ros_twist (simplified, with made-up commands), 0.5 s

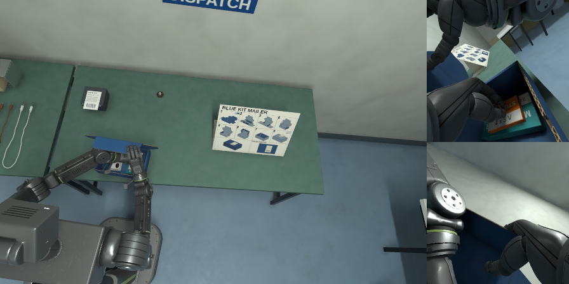R 482 -50 1006, 88 42 -22, 19 9 98, 45, tips 12 13 105, 19 72 105, 4 70 106, -10 69 103, -23 68 92. L 466 -42 849, 5 -15 -99, -31 94 -16, 2, tips 12 -33 105, 17 -47 106, 4 -47 105, -10 -48 103, -23 -49 91. Base. Camera 108 -350 2227, 37 -6 -93, 14 -98 12

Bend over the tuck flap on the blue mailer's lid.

right_twist: {linear: {x: 0.013, y: -0.001, z: -0.037}, angular: {x: -0.04, y: 0.09, z: 0.01}}
right_gripper: {position: 0.032}
right_thumb: {thumb_x: 0.000, thumb_y: 0.000, thumb_z: 0.000}
right_index: {index_x: -0.001, index_y: -0.014, index_z: -0.002}
right_middle: {middle_x: -0.001, middle_y: -0.013, middle_z: -0.001}
right_ring: {ring_x: -0.001, ring_y: -0.006, ring_z: -0.002}
right_little: {little_x: 0.000, little_y: 0.000, little_z: 0.000}
left_twist: {linear: {x: 0.001, y: 0.000, z: -0.001}, angular: {x: 0.00, y: 0.00, z: 0.00}}
left_gripper: {position: 0.014}
left_thumb: {thumb_x: 0.001, thumb_y: 0.000, thumb_z: -0.002}
left_index: {index_x: 0.000, index_y: 0.000, index_z: 0.000}
left_middle: {middle_x: 0.000, middle_y: 0.000, middle_z: 0.000}
left_ring: {ring_x: 0.000, ring_y: 0.000, ring_z: 0.000}
left_little: {little_x: 0.000, little_y: 0.000, little_z: 0.000}
cmd_vel: {linear: {x: 0.000, y: 0.000}, angular: {z: 0.000}}
